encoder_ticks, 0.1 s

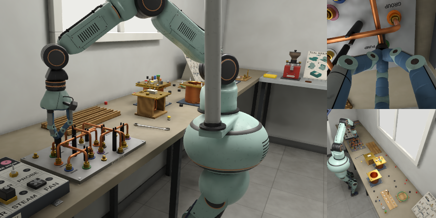R joints -53 44 80 -6 52 6, 348 477 947, 1 1 -100, 64 77 1, 0, tips 0 -5 146, 6 4 146, -5 4 146. Torso joints 304. Base. Camera -363 1100 1306, 45 -85 -28, -88 -48 5
1443,2552,2954,1982,2642,2121,0,0,-5,146,6,4,146,-5,4,146,304,0,0,2048

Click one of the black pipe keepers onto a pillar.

1444,2570,2949,1982,2636,2122,43,0,23,126,-27,-16,115,30,-17,114,303,0,0,2048
